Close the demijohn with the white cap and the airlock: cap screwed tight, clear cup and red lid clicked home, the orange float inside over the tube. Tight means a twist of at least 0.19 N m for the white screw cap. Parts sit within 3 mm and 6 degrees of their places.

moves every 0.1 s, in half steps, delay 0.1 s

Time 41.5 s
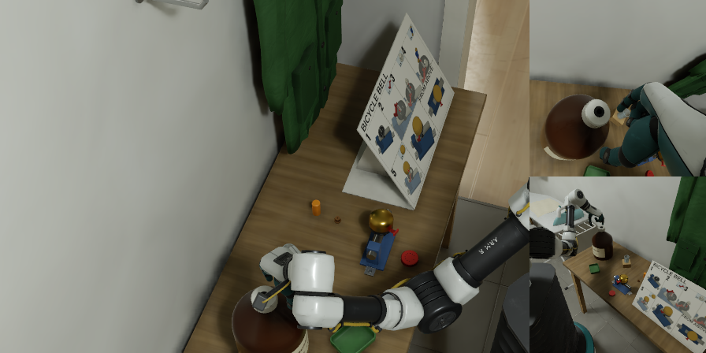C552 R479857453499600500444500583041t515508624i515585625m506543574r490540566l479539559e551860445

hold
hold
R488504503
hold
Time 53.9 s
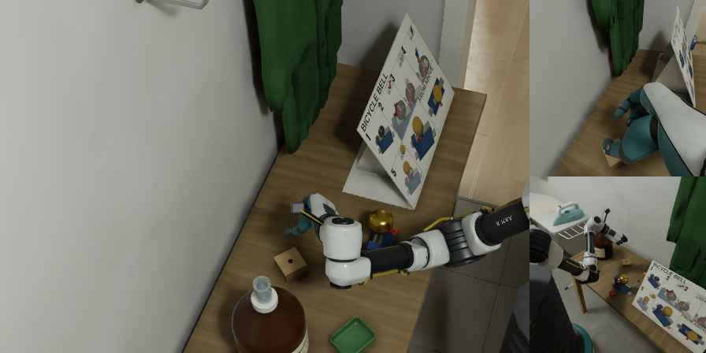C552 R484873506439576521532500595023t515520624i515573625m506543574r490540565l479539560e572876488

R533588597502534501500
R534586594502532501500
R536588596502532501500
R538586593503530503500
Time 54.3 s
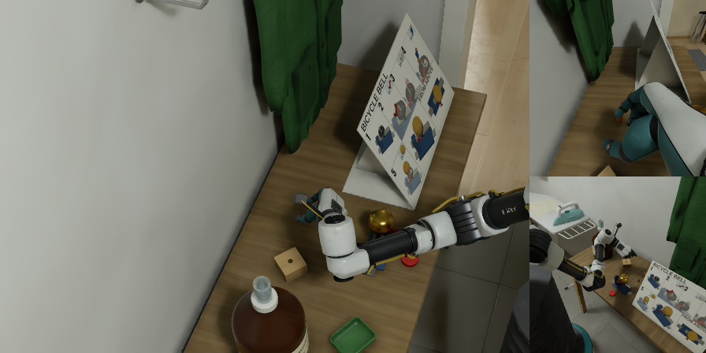C552 R490892527444575535553499585022t516521624i515573625m506543574r490540566l479539560e579875501

R539584591504528505500
R537572577504522505500
R530556558502516506500
R522534534501510504500
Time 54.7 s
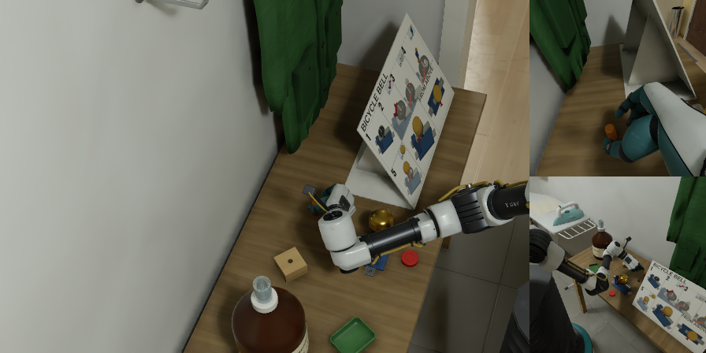C552 R498908544449573546567499575022t516521624i515573625m506543574r490540566l479539560e584873508

R512514513
hold
hold
hold
hold
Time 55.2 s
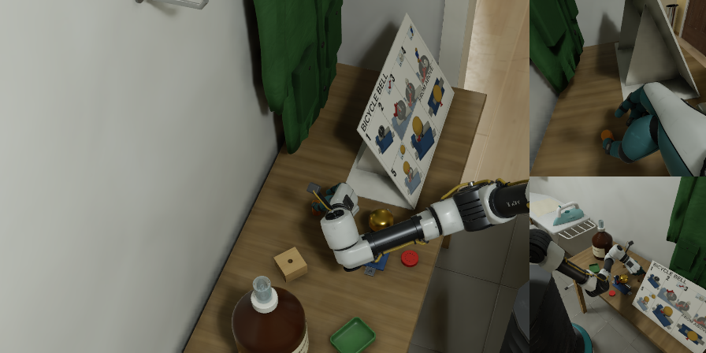C552 R500911547450572548569500573022t516521624i515573625m506543574r490540566l479539560e585873509

R499496498
hold
R499498498
hold
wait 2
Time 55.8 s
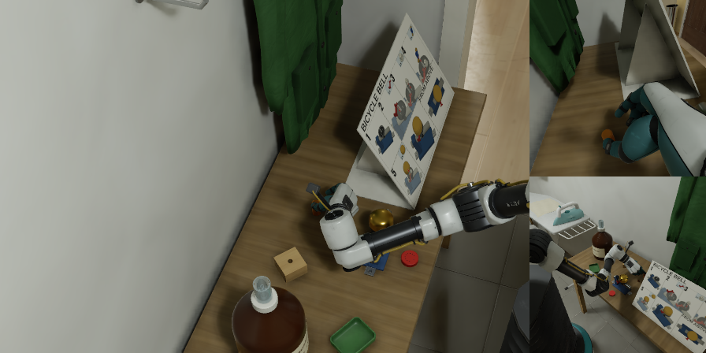C552 R499911547450572548569500573022t516521624i515573625m506543574r490540566l479539560e585873509

R496506501t500503500i501497500
R493516506t500508499i501493499m500500498r500500498l500501498
R490528509t499503500i500497500m499500500r499500500l500500499
R489532511t499499500i499500500m500500501r500500501l500500501
R489532511l500500501
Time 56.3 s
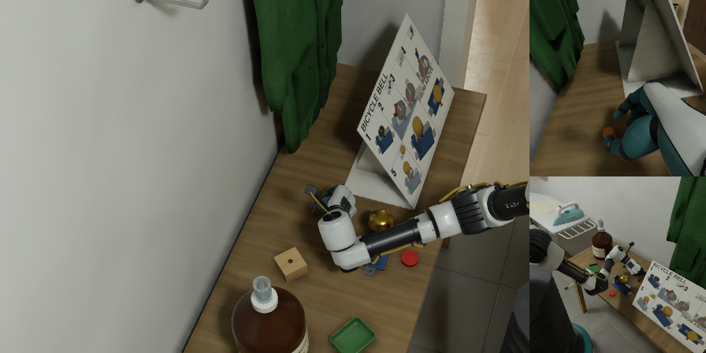C552 R498915548450572548569500573015t515526624i516568625m506543573r490540565l479539559e583874507

R492526508t500504500i500496500
R495516505t500505500
R499506502t500505500
R500500500t500504500i500496500
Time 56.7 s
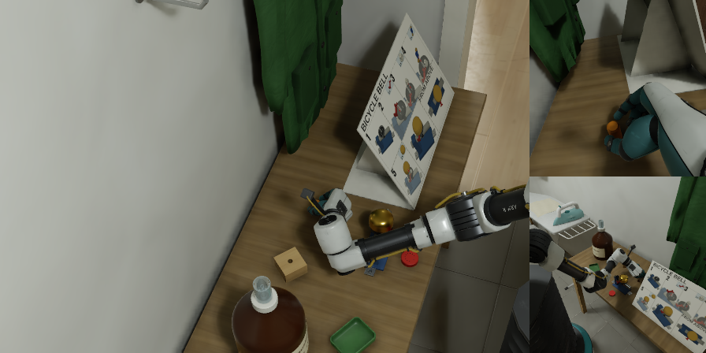C552 R496921550450572548569500572013t515527624i515567625m507543574r490540566l479539560e581874503

Rt500504500i500496500
Rt500504500i500496500
Rt500501500i499500500
Rt500503499i500496499m500500499r500500499
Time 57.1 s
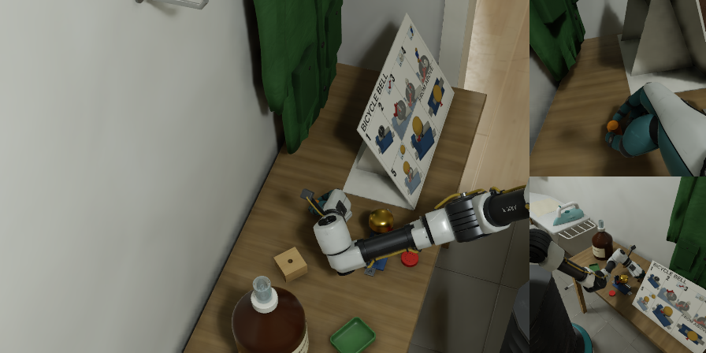C552 R495921551450572548569500573008t515531625i515564626m507543574r490540566l479539560e580874503

R502482499t500508498i501491498m500500497r500500497l500500498
R501460498500498500500t501511497i502488497l501500497
R497432480500492500500m500500497r500500497
R491410451500486500500t501512497i502488497m500500497r500500497l501501497
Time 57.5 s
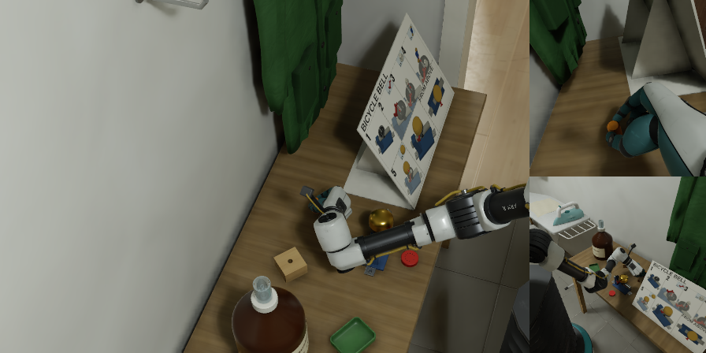C552 R495917550449572547568500573006t515531624i515562625m507544572r490540563l479539557e581874505

R485400421500482500500m500500497r500500497
R482398403500478500500m500500497r500500497l500500498
R482402395500476500500m500500497r500500497l500500498
R481404391500476500500
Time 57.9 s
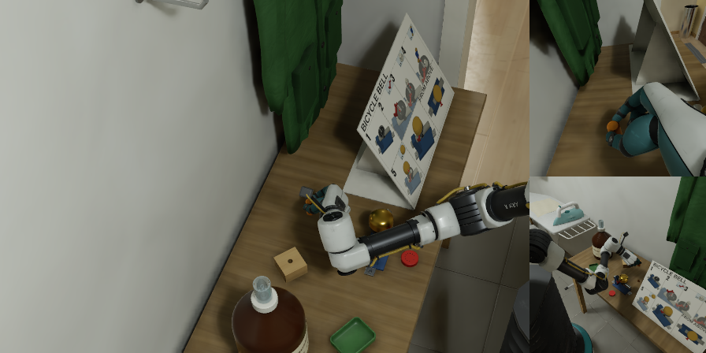C552 R492898534443572540558500582006t515532624i516562626m507544568r491540560l479540555e583874507

R481406391500474500500m500500497r500501497l500501498
R483406391500472500500
R483408393500472500500m500500497l500501498
R485406390500470500500m500501498r499501499
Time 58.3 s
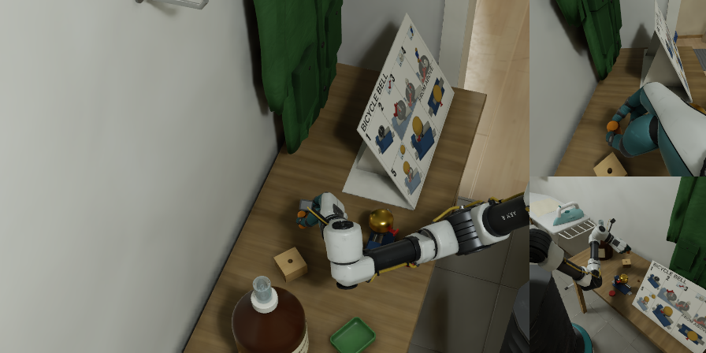C552 R488880513437572529542500591006t515532624i516562626m507544565r491541557l479541552e579877496

R485406390501470502500
R487406392501470502500
R485406392501468502500t502512496r500502499
R485406392500468500500
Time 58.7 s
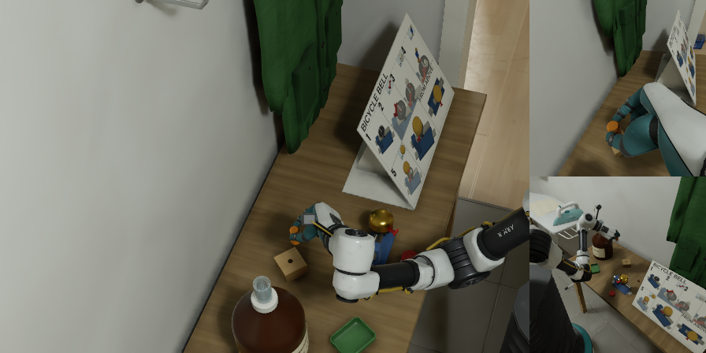C552 R485862491433572516523500597007t515532624i516562626m507545563r490542556l478541551e572878477

R485410392500468500500
R486412394500468500500
R486426409501470502500
R488442426501476502500
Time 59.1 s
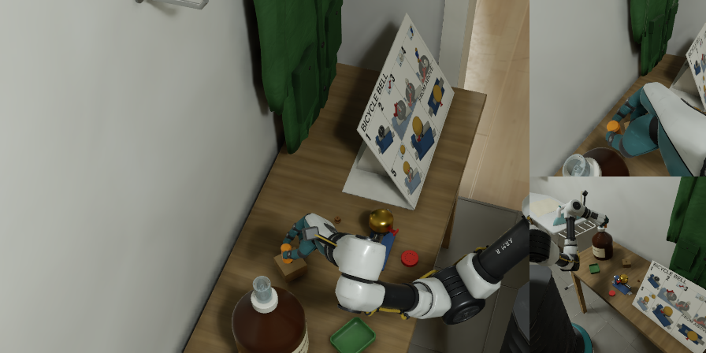C552 R481845469431572501501500600006t515532624i516562626m507545563r490543556l478541551e565873455

R494464454500486500500
R498482478
hold
R502498499499498502500
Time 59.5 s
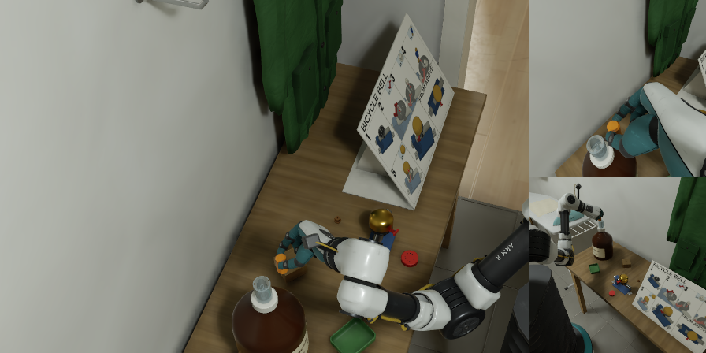C552 R479839461431572495493500600006t515532624i516562626m507545563r490543556l478541551e562868446

hold
hold
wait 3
R504498499
hold
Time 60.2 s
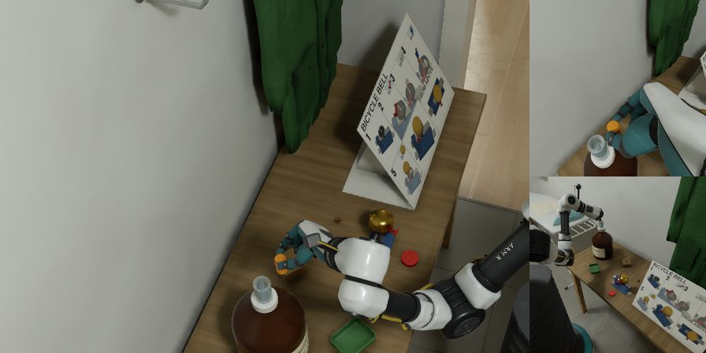C552 R479839461431572494492500600006t515532624i516562626m507545563r490543556l478541551e563868446

R504496499
hold
R504496499
R501496498502500499500
R482498488504500499500
R461498479506500500500
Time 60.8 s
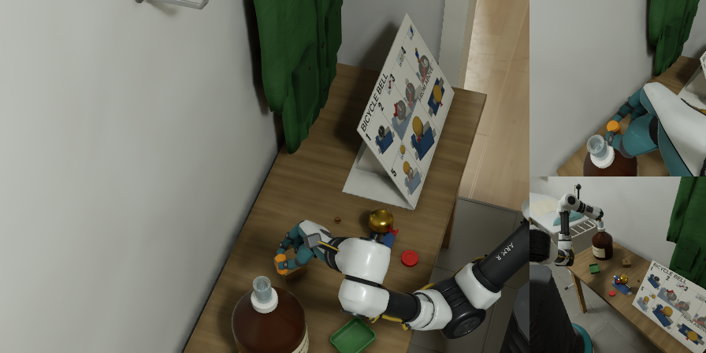C552 R479839461431572494492500600006t515532624i516562626m507545563r490543556l478541551e563868446

R452504476506500500500t501511497i502488496m500500499
R455506479506500500500
R471510485
R488510493
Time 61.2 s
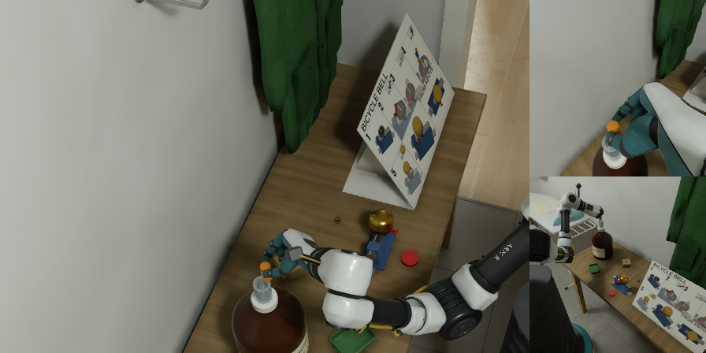C552 R471841457431573497492496600007t515532624i516562626m507545563r490543556l478541551e560865444

R499512498
R504510499
R504508499
R504508499
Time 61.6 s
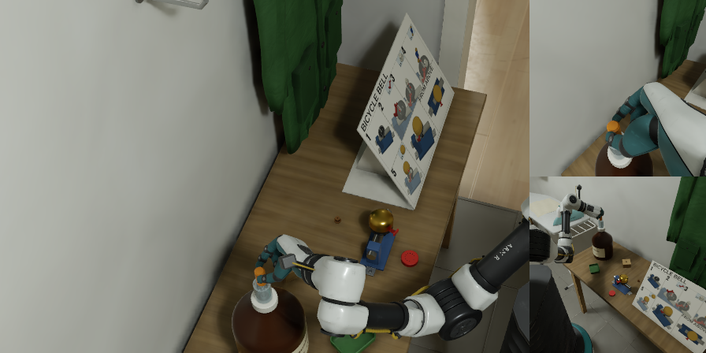C552 R469843456431572498492495600007t515532624i516562626m507545562r490543556l478541551e560866444

R502516499
R502524499
R504528499
R504526499t501509498i501491497
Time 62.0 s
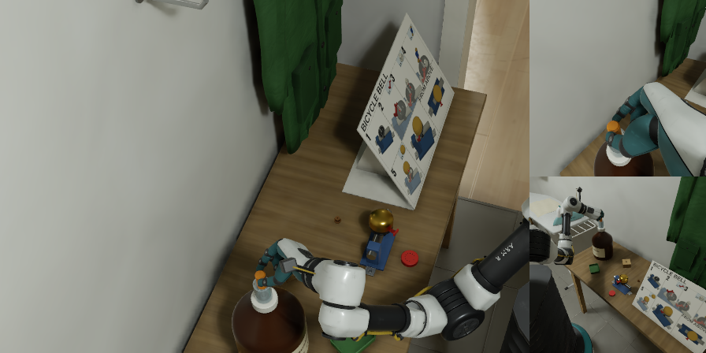C552 R469847456431572498492495600007t515532624i516562626m507545562r490543556l478541551e562867445

R503520497t500503499i500497499
R501512498t500499500i500501500
Rt500497500i500503500
Rt500495500i500505500
